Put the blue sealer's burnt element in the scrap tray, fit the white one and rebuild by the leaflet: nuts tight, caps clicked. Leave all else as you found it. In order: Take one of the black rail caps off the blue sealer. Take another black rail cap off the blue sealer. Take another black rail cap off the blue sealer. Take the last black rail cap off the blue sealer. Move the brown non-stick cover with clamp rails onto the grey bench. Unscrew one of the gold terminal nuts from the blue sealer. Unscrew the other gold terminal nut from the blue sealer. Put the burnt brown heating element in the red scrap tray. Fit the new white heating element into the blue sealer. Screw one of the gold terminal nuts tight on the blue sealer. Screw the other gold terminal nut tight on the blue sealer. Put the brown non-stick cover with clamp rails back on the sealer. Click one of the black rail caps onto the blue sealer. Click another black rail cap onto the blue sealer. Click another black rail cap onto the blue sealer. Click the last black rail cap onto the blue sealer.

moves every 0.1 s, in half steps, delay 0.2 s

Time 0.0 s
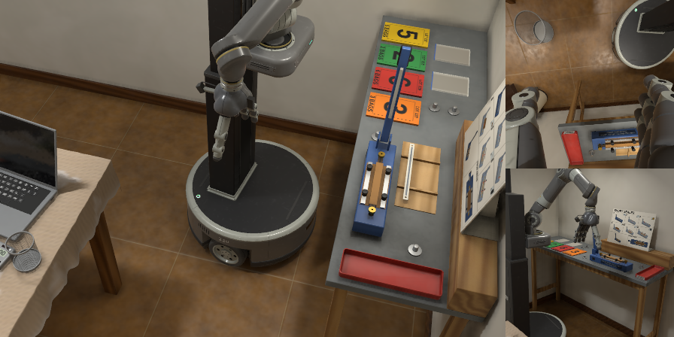C547 R493800565500600500541500591152t500408676i530590678m500590678r470590678e548705643

hold
B500500498
B500500492
B500500484
B500500476
R497500501 B500500468
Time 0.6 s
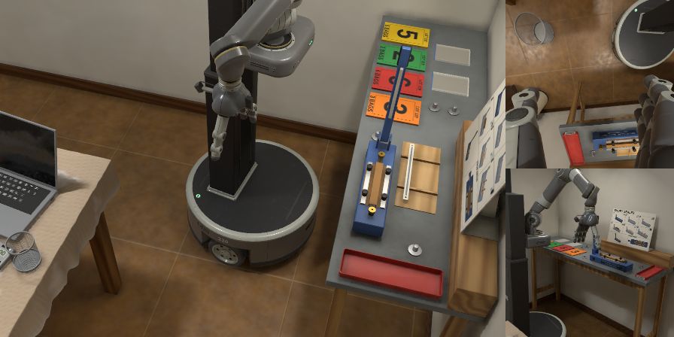C547 R491800565500600500542500591152t500408676i530590678m500590678r470590678e548705642

B500500460
B500500454
B500500448
B500500442
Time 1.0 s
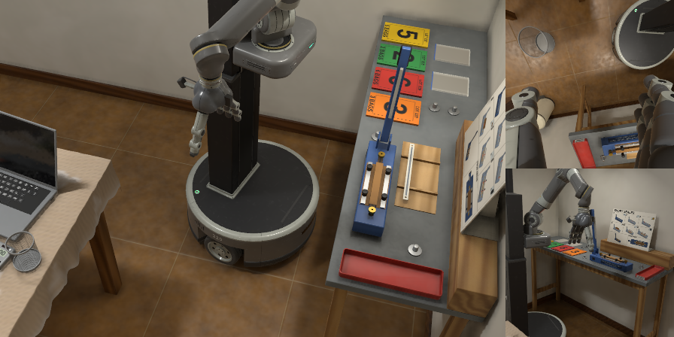C547 R476800568500600500552500586152t500408676i530590678m500590678r470590678e542705639

B500500436
R499500502 B500500431
B500500427
B500500424
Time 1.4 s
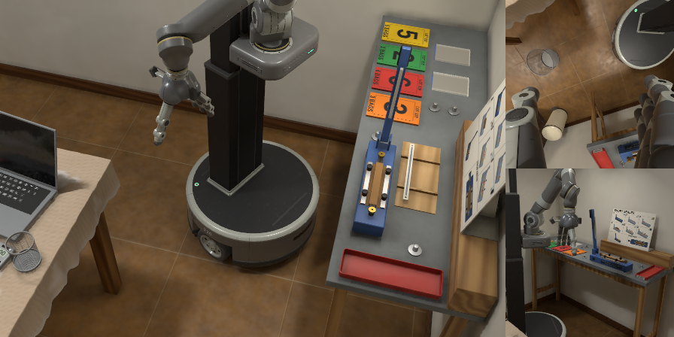C547 R453800577500600500566500575152t500408676i530590678m500590678r470590678e531705635

B500500422
B500500420
B500500418
B500500418
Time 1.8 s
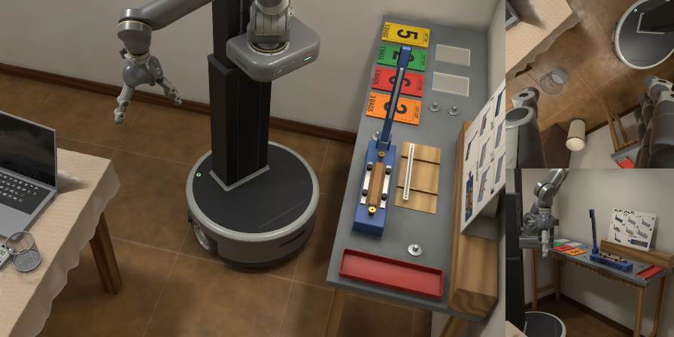C547 R426800595500600500582500557152t500408676i530590678m500590678r470590678e515705632

R499500502 B500500419
B500500420
B500500422
B500500425
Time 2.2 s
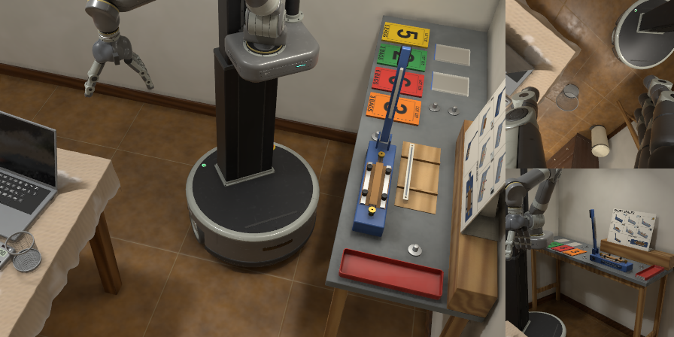C547 R402801620500600500594500535152t500408676i530590678m500590678r470590678e498705634

B500500429
B500500433
R501498498 B500500438
B500500444
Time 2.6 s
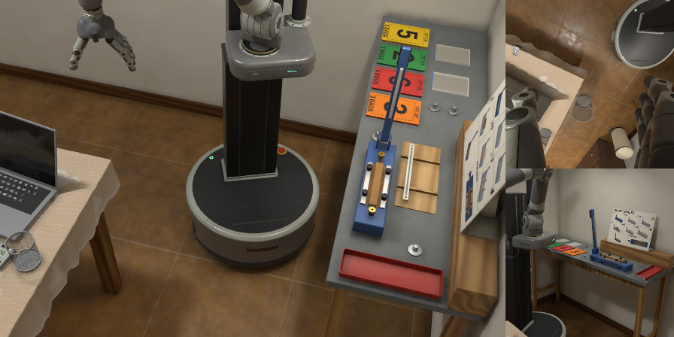C547 R387801647500600500599500513152t500408676i530590678m500590678r470590678e483705639

B500500450
B500500456
B500500463
R501500498 B500500471
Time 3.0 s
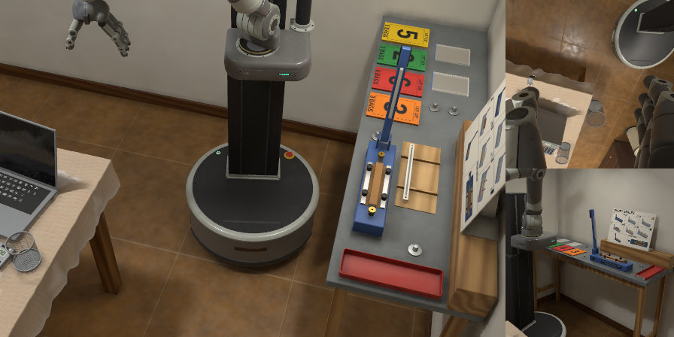C547 R380800668500600500600500496152t500408676i530590678m500590678r470590678e473705645

B500500479
B500500486
R499500497
B506500499
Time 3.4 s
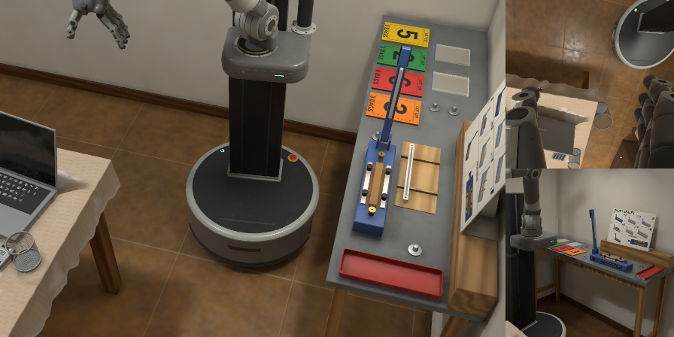C547 R378800679500600500599500488152t500408676i530590678m500590678r470590678e468705649

B516500500
B529500500
B540500500
B549500500
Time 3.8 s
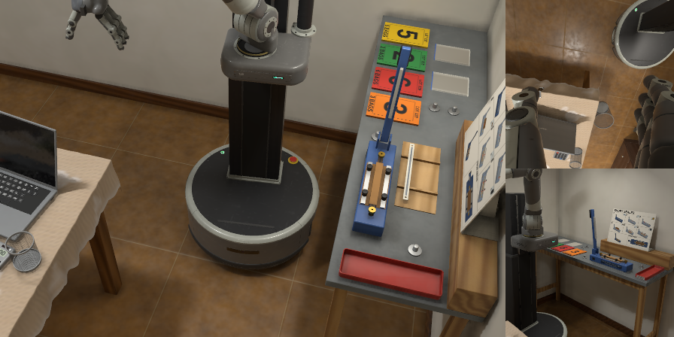C547 R377800675500600500599500487152t500408676i530590678m500590678r470590678e467705646

B556500500
B561500500
B564500499
B563500499
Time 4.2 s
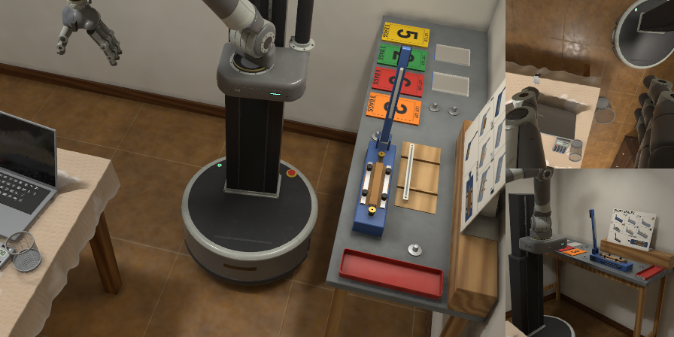C547 R374800653500600500599500487152t500408676i530590678m500590678r470590678e465705625

B560500499
B554500500
B546500500
B535500500
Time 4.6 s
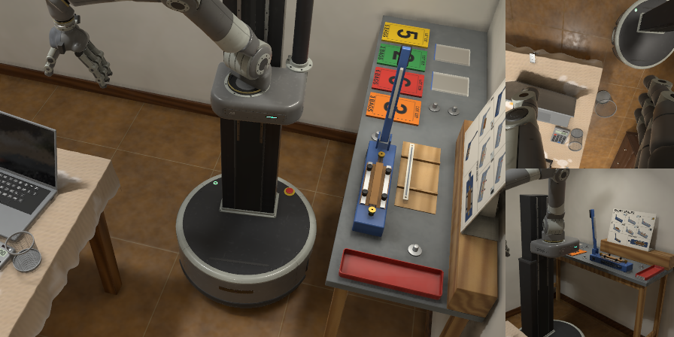C547 R370800626500600500599500487152t500408676i530590678m500590678r470590678e461705598

B524500500
B512500500
B503500503
B499500510
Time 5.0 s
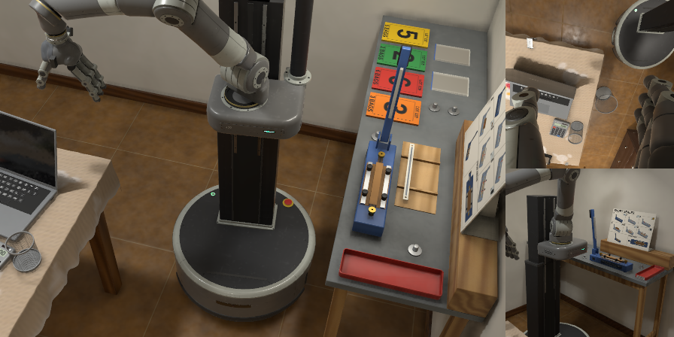C547 R368800612500600500599500487152t500408676i530590678m500590678r470590678e459705582

B499500520
B500500529
B500500538
R501500498 B500500546
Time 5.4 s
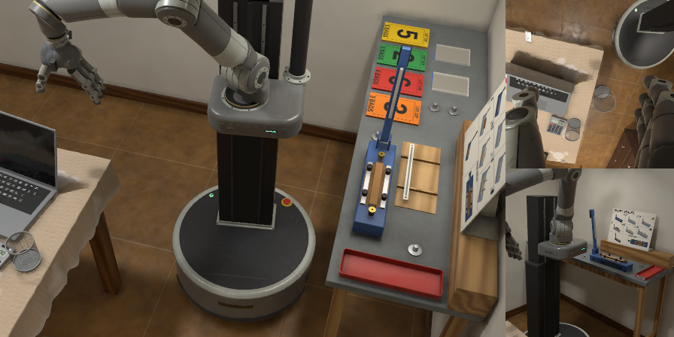C547 R369800607500600500600500491152t500408676i530590678m500590678r470590678e460705580

B500500553
B500500560
R501500498 B500500566
B500500571
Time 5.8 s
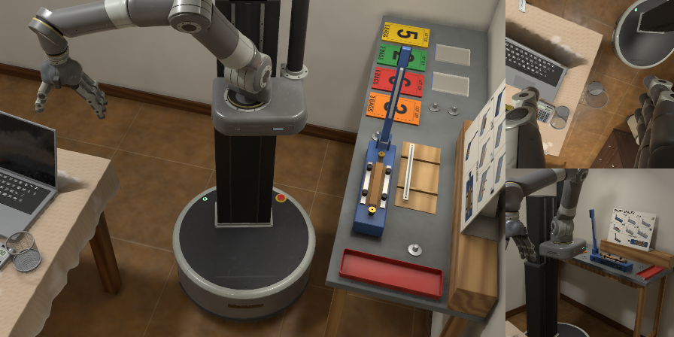C547 R375800587500600500600500506152t500408676i530590678m500590678r470590678e468705575

B500500575
B500500578
B500500580
B500500580
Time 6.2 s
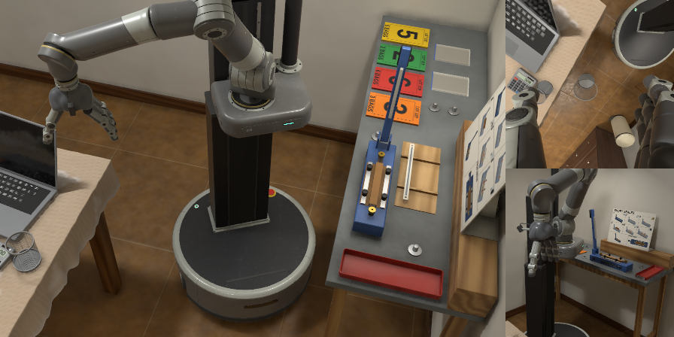C547 R388800559500600500596500528152t500408676i530590678m500590678r470590678e481705568

B500500579
B500500578
B500500575
B500500572
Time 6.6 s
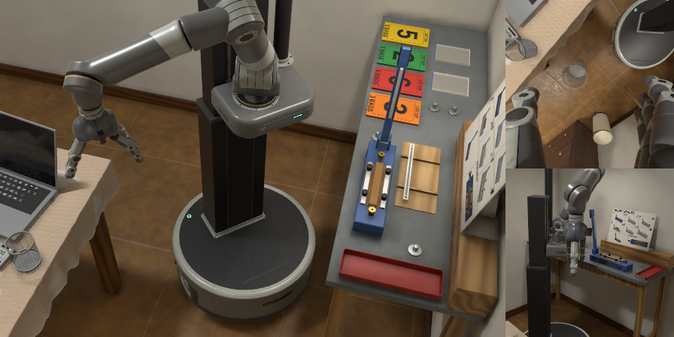C547 R409800534500600500586500550152t500408676i530590678m500590678r470590678e497705565

B500500567
B500500561
B500500554
B500500547
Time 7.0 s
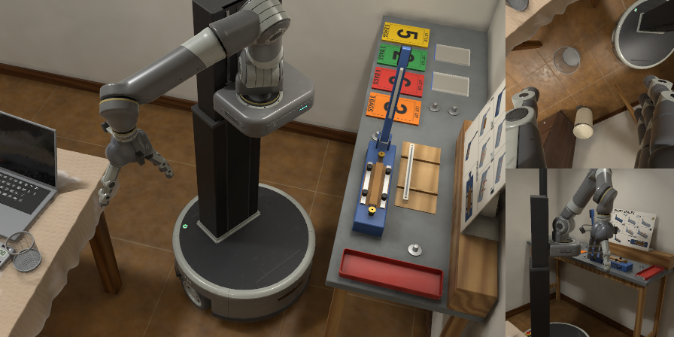C547 R433800516500600500574500568152t500408676i530590678m500590678r470590678e512705565

B500500539
R499500502 B500500531
B500500522
B500500512
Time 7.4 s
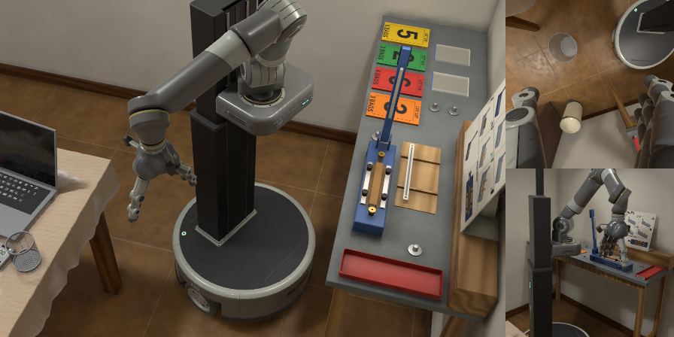C547 R449800507500600500564500577152t500408676i530590678m500590678r470590678e522705567

R497500501
hold
hold
hold
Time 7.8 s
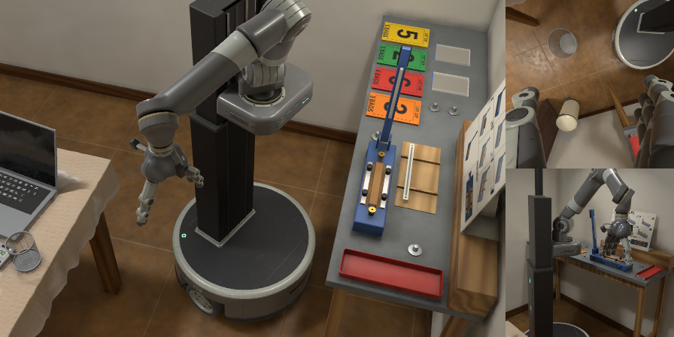C547 R453801506500600500561500579152t500408676i530590678m500590678r470590678e525705568

Ri500502499r500502499
Ri500509496r500509496
Ri500517491r500517491
Ri500522488r500522488
Ri500519488r500519488
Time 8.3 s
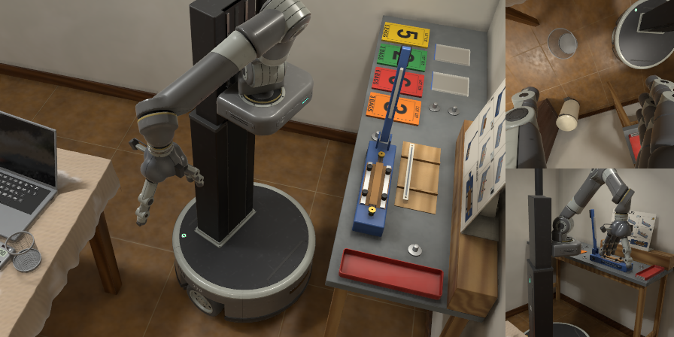C547 R453801506500600500561500579152t500408676i530596676m500590678r470596676e525705568

Ri500516489r500516489
Ri500512490r500512490
hold
hold
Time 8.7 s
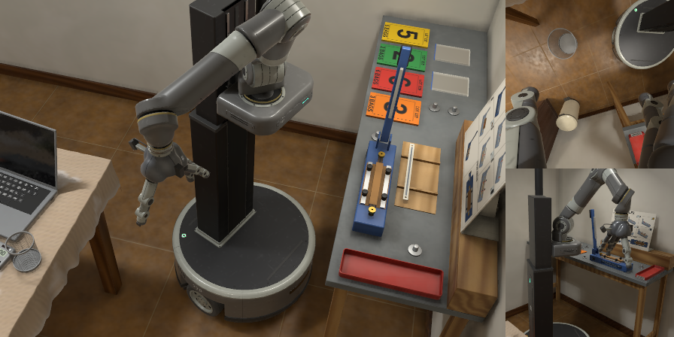C547 R453801506500600500561500579152t500407676i530620661m500590678r470620661e525705568

R522498507t500507500i500502499m500494500r500502499
R548498514500498500500t500512500m500488500
R574496522500488500500t500511500m500489500
R590496527500478500500t500509499m500490499
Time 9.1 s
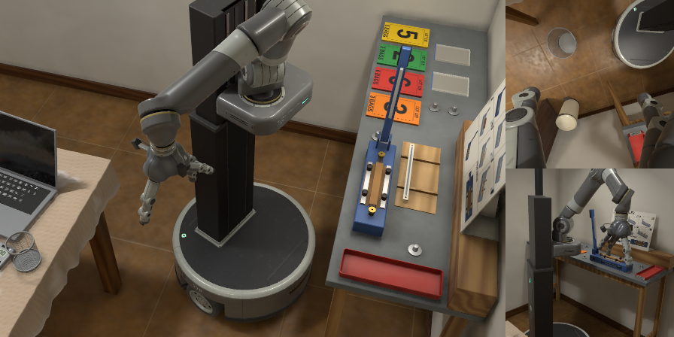C547 R456800507500600500561500579151t500412677i530625656m500586679r470625656e526704569

R599498528500464500500t500507499m500490499
R599498531502456501500t500507500m500489500
R597500530503450499500t500507500m500488500
R596500529503446499500t500507500m500488500
